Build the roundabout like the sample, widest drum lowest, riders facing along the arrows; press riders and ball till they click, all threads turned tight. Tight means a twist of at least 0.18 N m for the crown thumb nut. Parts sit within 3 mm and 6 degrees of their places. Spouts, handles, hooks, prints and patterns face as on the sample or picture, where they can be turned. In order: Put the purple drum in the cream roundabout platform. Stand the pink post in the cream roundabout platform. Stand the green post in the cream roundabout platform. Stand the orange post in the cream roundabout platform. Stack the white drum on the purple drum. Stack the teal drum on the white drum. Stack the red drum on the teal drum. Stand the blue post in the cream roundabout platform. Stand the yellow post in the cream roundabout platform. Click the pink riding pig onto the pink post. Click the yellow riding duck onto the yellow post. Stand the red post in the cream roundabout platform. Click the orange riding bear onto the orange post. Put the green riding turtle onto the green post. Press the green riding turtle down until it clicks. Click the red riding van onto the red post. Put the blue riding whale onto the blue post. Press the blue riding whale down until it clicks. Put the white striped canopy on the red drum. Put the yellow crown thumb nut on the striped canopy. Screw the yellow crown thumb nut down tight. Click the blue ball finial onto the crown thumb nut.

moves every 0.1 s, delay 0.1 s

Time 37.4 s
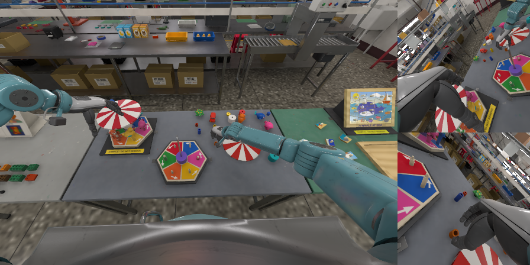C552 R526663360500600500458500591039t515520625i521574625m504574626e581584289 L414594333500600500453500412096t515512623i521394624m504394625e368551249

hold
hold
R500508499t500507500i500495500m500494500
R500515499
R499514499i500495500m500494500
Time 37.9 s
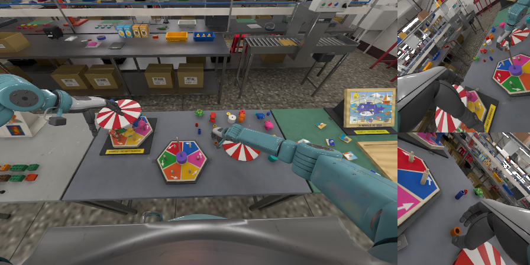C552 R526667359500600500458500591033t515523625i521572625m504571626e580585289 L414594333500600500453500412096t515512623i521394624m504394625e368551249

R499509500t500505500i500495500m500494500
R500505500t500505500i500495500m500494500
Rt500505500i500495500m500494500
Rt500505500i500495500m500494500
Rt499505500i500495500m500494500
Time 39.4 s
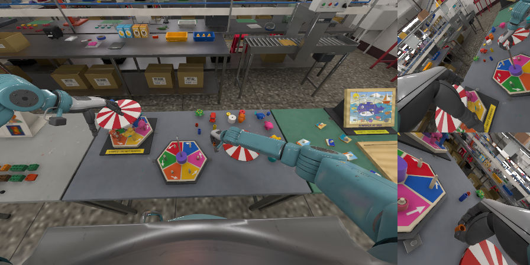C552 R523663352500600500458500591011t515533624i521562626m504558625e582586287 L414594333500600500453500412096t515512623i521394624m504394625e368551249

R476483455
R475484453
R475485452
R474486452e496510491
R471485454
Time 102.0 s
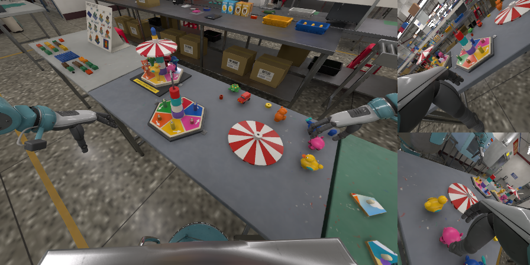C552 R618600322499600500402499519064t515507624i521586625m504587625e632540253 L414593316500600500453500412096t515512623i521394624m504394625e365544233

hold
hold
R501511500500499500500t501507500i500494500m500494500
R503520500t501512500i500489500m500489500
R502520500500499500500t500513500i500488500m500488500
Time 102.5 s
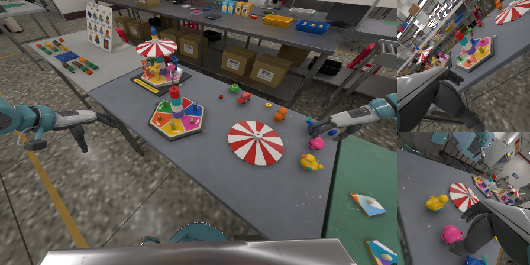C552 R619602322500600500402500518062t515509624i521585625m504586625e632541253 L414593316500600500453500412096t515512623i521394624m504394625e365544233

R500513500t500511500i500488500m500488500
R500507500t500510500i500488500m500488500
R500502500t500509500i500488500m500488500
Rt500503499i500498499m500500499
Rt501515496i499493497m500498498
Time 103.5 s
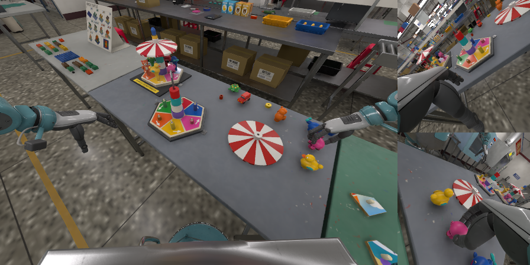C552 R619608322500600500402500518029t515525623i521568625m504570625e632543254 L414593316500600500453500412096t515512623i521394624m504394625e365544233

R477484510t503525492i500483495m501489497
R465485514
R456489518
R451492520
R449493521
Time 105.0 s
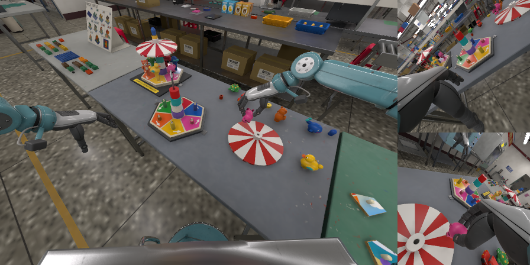C552 R549595349500600500405500532026t515526624i522565625m504567625e612540285 L414593316500600500453500412096t515512623i521394624m504394625e365544233

R446495501500510500500
R445495498500510500500e473489519
R445497497500510501500e470488519
R445498499501511501500
R446500501501510500500
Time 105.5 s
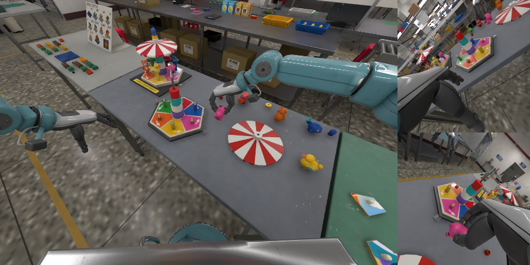C552 R519593349500600500413500548026t515526624i522565625m504567625e597536296 L414593316500600500453500412096t515512623i521394624m504394625e365544234

R450502503500509500500
R458504505500508501500
R469504505500506501500
R479503504500504500500e478498505
R490502503
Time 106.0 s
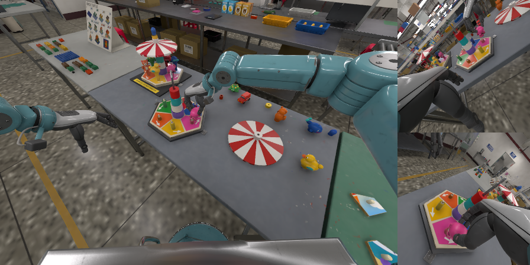C552 R495594351500600500421500561026t515526624i522565625m504567625e578535304 L414593316500600500453500412096t515512623i521394624m504394625e365544233

R497500501
hold
hold
R500500500500501500500t502530489i498482493m501489495
R498499500498502497500t503533488i498480493m501488495
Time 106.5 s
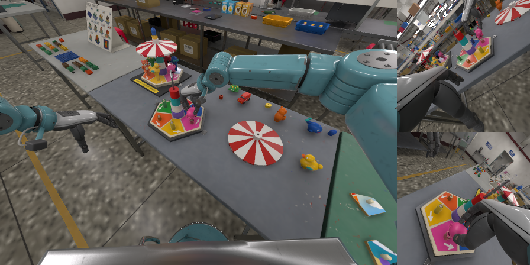C552 R492595352500600500422500563026t515526624i522565625m504567625e575534304 L414593316500600500453500412096t515512623i521394624m504394625e365544234

R497499501496502493500t503535487i498478492m501485495
R496499502495503491500t503535486m500486495
R497499501495503491500
R498502501497502495500
R500504501
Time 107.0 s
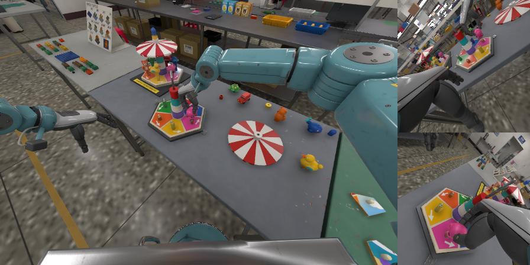C552 R491594352511599493426513566025t515526624i520565625m504567625e567532305 L414593316500600500453500412096t515512623i521394624m504394625e365544234

R501506500
R500506500
R500506500
R500506500
R500506501
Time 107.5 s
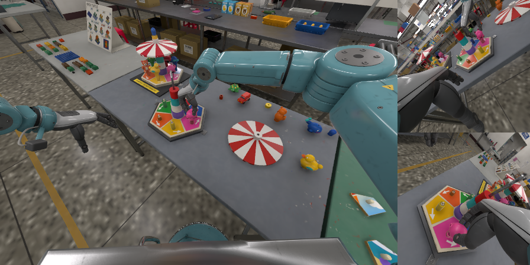C552 R491597352513599492426515566025t515526624i520565625m503567625e565534306 L414593316500600500453500412096t515512623i521394624m504394625e365544234

R500507500
R501509500
R501511500
R501513500
R501515500t504535486i500477491
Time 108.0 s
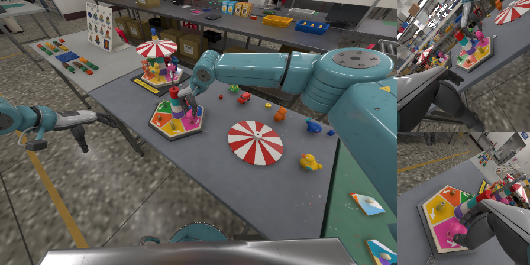C552 R491598353512599492426514566025t515526624i520565625m503567625e565535306 L414593316500600500453500412096t515512623i521394624m504394625e365545234

R501516501
R502518500
R502519500
R502521499
R502522499
R500502502
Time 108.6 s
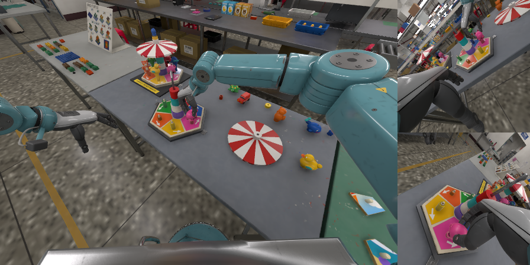C552 R490598353512599492427514566025t515524624i521564625m503566625e564535307 L414593317500600500453500412096t515512623i521394624m504394625e365545234

hold
R500503502501500501500
hold
hold
L500501501
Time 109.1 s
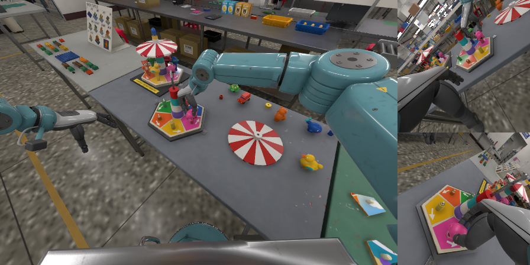C552 R490598353513599492427515566025t515525624i521564625m503566625e564535306 L414593316500600500453500412096t515512623i521394624m504394625e365544234

R500502501
R500500501
R500499500
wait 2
R500498501
R500497501
hold
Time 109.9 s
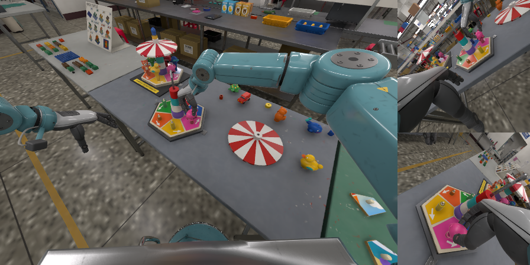C552 R490598353513599492427515566025t515525624i521564625m503566625e564535306 L414593316500600500453500412096t515512623i521394624m504394625e365544234

hold
R499498500
hold
Rt502527491i499483494m501490496
R500499500t501510498i500494498m500496499
R500500500t500499500i500501500m500501500
Rt500499500i500501500m500501500
R500498500t500499500i500502500m500502500
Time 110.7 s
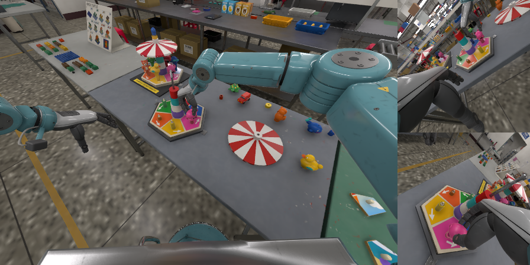C552 R490597353513599492427515566027t515524624i521565625m503567626e565535306 L414593316500600500453500412096t515512623i521394624m504394625e365544234

R500498500t500498500i500502500m500502500
R500496500t500495500i500506500m500505500
R502488499500497500500t500491500i500511500m500510499
R505480497500493500500t500488500i500515500m500514499
R515478493500488501500t500485500i500518500m501517499
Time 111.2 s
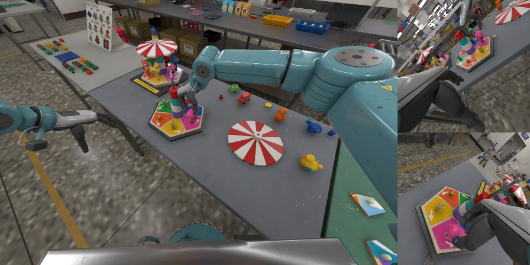C552 R490594353512599493425514565039t515519624i521572625m503573626e565534306 L414593316500600500453500412096t515512623i521394624m504394625e365545234

R525480488500483501500t500483500i500518500m501517500e531492495
R533487485500481501500t500485500i500515500m501515500
R535494484500481502500i500509500m500509500
R536501483500480501500
R537504483500480501500
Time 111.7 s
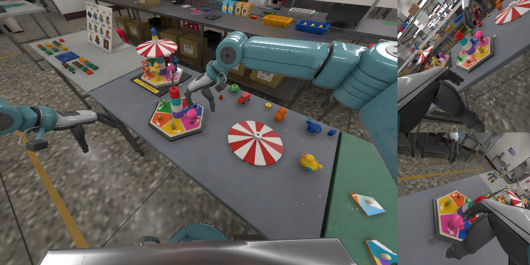C552 R504586347512599497409512540085t515497624i521597626m504597625e582532303 L414594316500600500453500412096t515512623i521394624m504394625e365545234

R536506483499481501500
R536507484499481501500e529508486
R536507484499480501500
R537507483499480501500
R536506483499481501500
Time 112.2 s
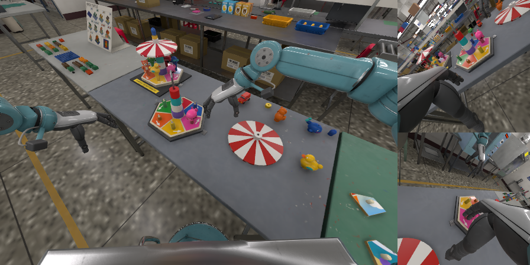C552 R523589338510600501401509505087t515495624i521598626m504598625e599537295 L414593316500600500453500412096t515512623i521394624m504394625e365544234

R536506484500481501500
R536506484500480501500
R536506484499480501500e516503486
R536506484498481501500e515501486
R536506484499481501500e514502487
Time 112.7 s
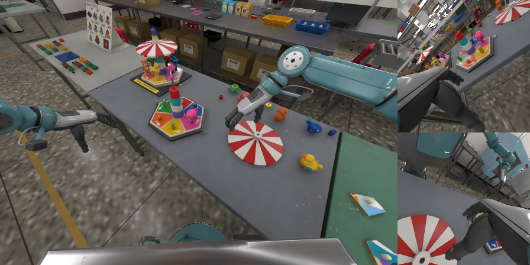C552 R543592329506600504405507469087t515495624i521598626m504598625e610541287 L414593316500600500453500412096t515512623i521394624m504394625e365545234

R536506484499480500500e513502487
R536506484499480500500e511502488
R536505484499481501500e511502487
R536505483498481501500e510501488
R536505484498480500500e509500489
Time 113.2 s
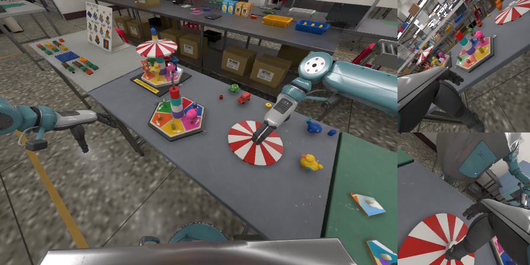C552 R563595320502600504422504437087t515495624i521598626m504598625e618542279 L414593316500600500453500412096t515512623i521394624m504394625e365545234

R536505484499480500500e509499489
R536504484499481500500
R536503484499481500500
R536504484498481500500
R536504484498481500500
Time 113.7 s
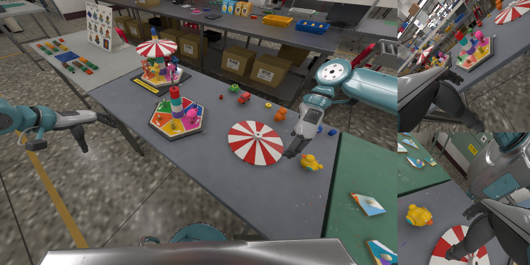C552 R582597311500600502450502413087t515495624i521598626m504598625e623542272 L414593316500600500453500412096t515512623i521394624m504394625e365544234

R536504484499481499500
R534503485499481499500
R527502488499485500500
R519502492499490500500
R510501496499494499500
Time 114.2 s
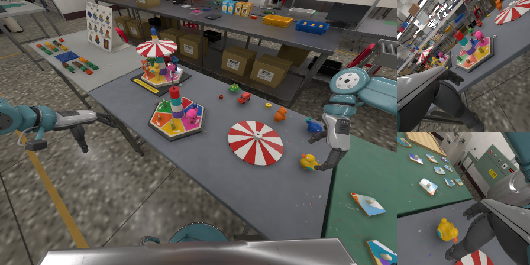C552 R600599303499600500482500402087t515495624i521598626m504598625e627542265 L414593316500600500453500412096t515512623i521394624m504394625e365544234

R503501498
hold
hold
R501510499t500503500i500498500m500497500
R502521499501501500500t500509500i500492500m500491500
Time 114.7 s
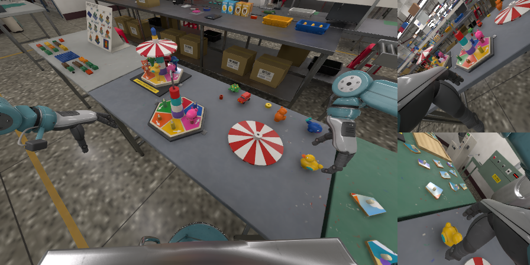C552 R603599301500600499487499401087t515495624i521598626m504598625e628542264 L414593316500600500453500412096t515512623i521394624m504394625e365544234

R502526499t500512500i500489500m500488500
R501524499t500512500i500489500m500488500e498504503
R500518500t500512500i500489500m500488500
R500510500t500511500i500489500m500488500
R500504500t500511500i500489500m500488500
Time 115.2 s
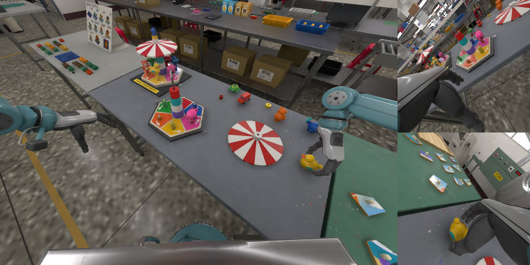C552 R604611301500600499486500401058t515510624i521584626m504583625e627545264 L414593316500600500453500412096t515512623i521394624m504394625e365545234

R500501500t500510500i500488500m500489500
Rt500497500i500494500m500501500
Rt500505499i500497499m500499499
Rt501518497i500492498m500496498
Rt502529493i499485496m500491497
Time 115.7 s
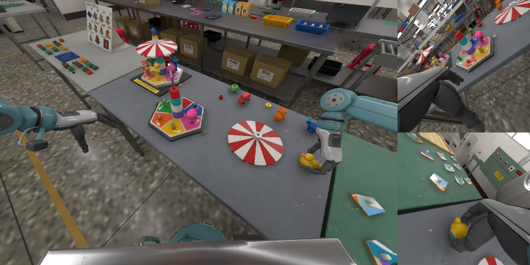C552 R604612301500600500486500401044t515514625i521573626m504574625e627545264 L414594316500600500453500412096t515512623i521394624m504394625e365545234

Rt502529493i499483496
Rt502529492i499480495m500488497
hold
R500501499
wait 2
R496493502500503501500
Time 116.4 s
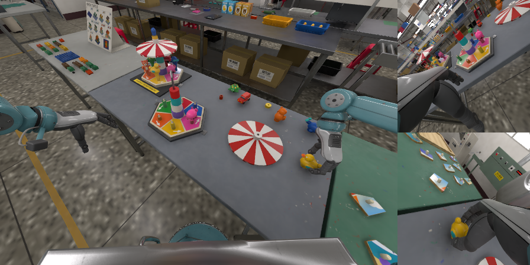C552 R604612301500600500486500401040t515518624i521573626m503573625e627545264 L414594316500600500453500412096t515512623i521394624m504394625e365545234

R490485504500506501500
R480483506500511500500
R472486509500516500500
R468489510500519500500
R467492511500519500500
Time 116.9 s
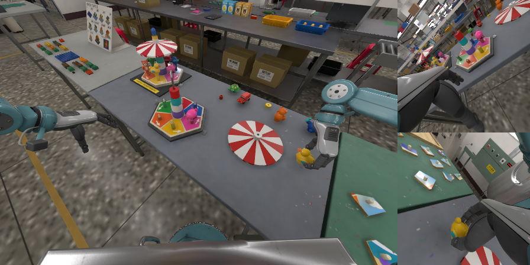C552 R596606303500600500470500404040t515518624i521573626m503573625e626544266 L414594316500600500453500412096t515512623i521394624m504394625e365545234

R467494511500518500500
R467495511500518500500e495498509
R467495510500519501500e496497507
R467495510500519501500
R467495510500519500500
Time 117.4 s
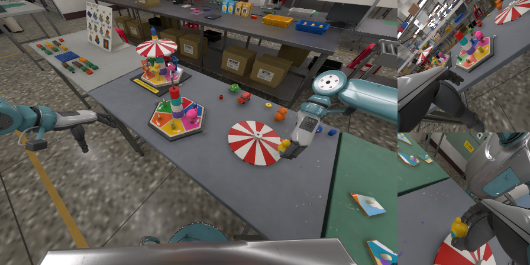C552 R578602309500600500439500421040t515518624i521573626m503573625e623544271 L414593316500600500453500412096t515512623i521394624m504394625e365544234

R467495511500518500500
R466495511500518501500
R466496510500519501500
R467495510501519500500
R467495511501518500500e494497508
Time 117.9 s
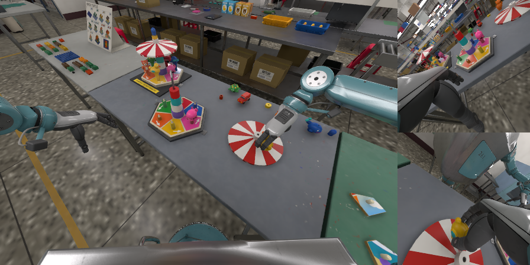C552 R559600315500600499416500446040t515518624i521573626m503573625e620545276 L414593316500600500453500412096t515512623i521394624m504394625e365545234

R467495511500518501500e493496509
R467495511500519501500
R467495510500519500500
R467495510500519500500
R467495511500519501500
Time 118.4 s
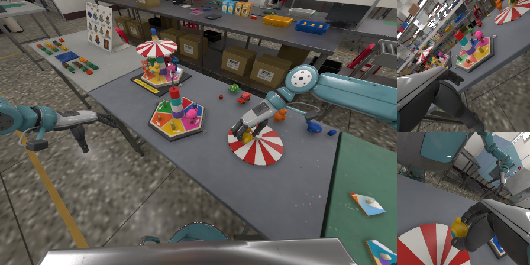C552 R541597321500600500402500479040t515518624i521573626m503573625e616544281 L414594316500600500453500412096t515512623i521394624m504394625e365545234

R467495511501518501500
R467495510501518500500e486492514
R467496510500519500500e484490515
R466495511500519500500
R466495511500519500500
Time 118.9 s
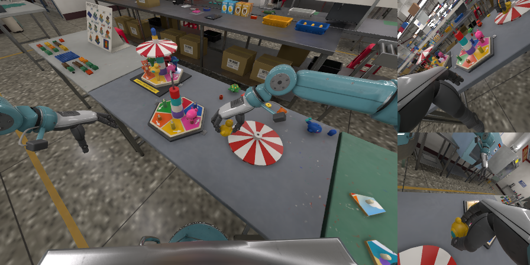C552 R523595327500600500401500513040t515518624i521573626m503573625e608541289 L414594316500600500453500412096t515512623i521394624m504394625e365545234

R467495510500519501500
R467495510500519501500
R467495511500519500500
R467495511501519500500
R467495510501519500500e468493514
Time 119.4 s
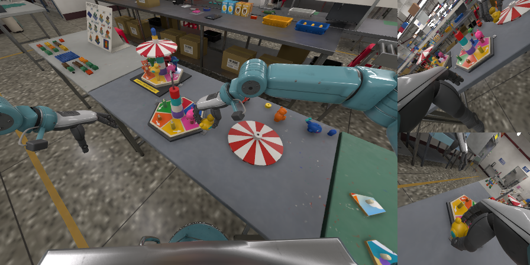C552 R505592332500600500411500546040t515518624i521573626m503573625e594537298 L414594316500600500453500412096t515512623i521394624m504394625e365545234

R467495510500519501500e465493513
R466495511500519501500
R466496511500519500500
R467497510500519500500
R467498510501518500500
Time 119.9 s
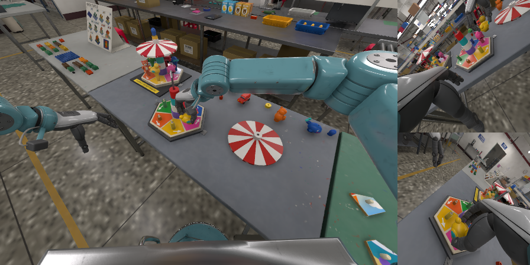C552 R487590338500600500433500574040t515518624i521573626m503573625e575535304 L414594316500600500453500412096t515512623i521394624m504394625e365545234

R467501510501518500500
R469505510500518500500
R477509507500515501500
R487511504501510501500e480503498
R495508502501505500500
